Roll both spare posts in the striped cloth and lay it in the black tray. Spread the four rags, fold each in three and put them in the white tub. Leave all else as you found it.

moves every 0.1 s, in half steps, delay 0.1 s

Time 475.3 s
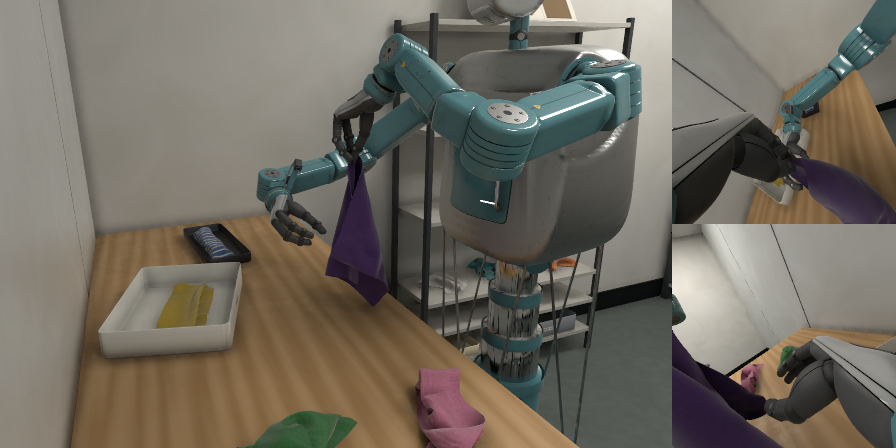C517 R485582510580540456452500412036t515521624i521572625m504572625e510556600 L505541514492600504582509444000t514458624i521451625m503456624e555525436

R510504499500480500500 L509502524500508498500
R508504500502482500500 L509504520500506498500
R508504500502484500500 L507502518500504500500
R504502500500490502500 L505502510
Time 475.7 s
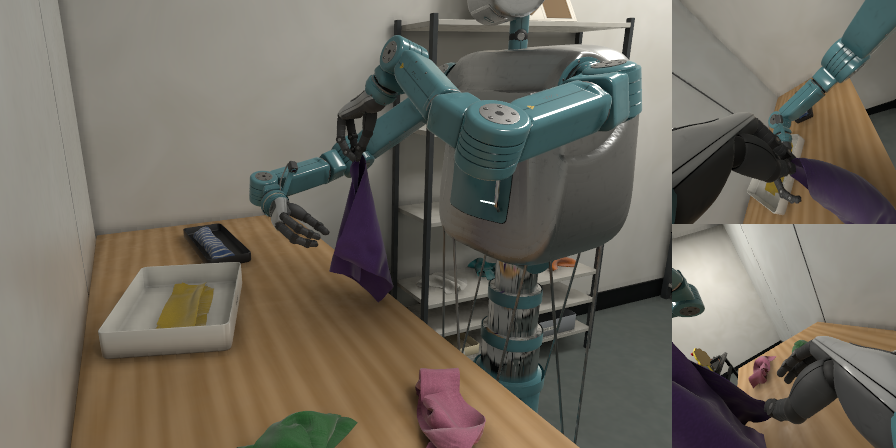C517 R487583510586540468465500406036t515521624i521572625m504572625e508554593 L507542518494600505579508440000t514458624i521451625m503456624e553525439

L502500504500502500500
R500500500500500500500
R500500500
hold
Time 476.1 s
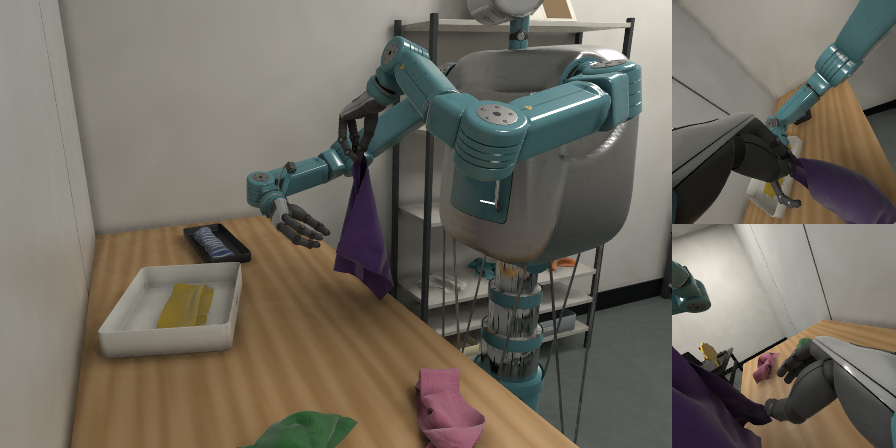C517 R488583511587541472470500405036t515521624i521572625m504572625e507553590 L508542520493600505579508439000t514458624i521451625m503456624e553525439

hold
hold
hold
hold
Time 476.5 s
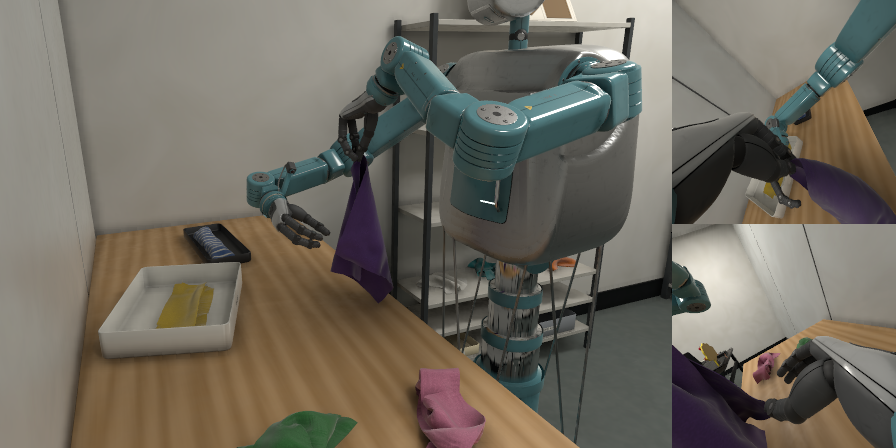C517 R488583511587540472469500405036t515521624i521572625m504572625e507553590 L508542520493600505579508439000t514458624i521451625m503456624e553525439

hold
hold
hold
hold
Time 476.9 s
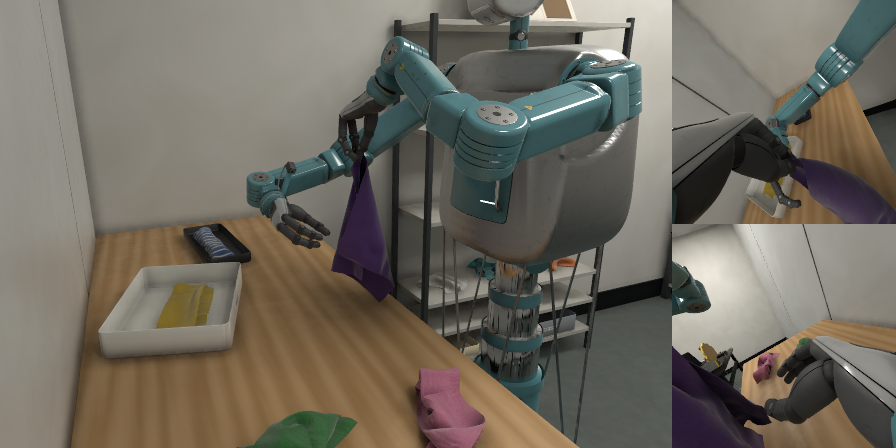C517 R488583511587540472469500405036t515521624i521572625m504572625e507553590 L508542520493600505579508439000t514458624i521451625m503456624e553525439

hold
hold
hold
hold
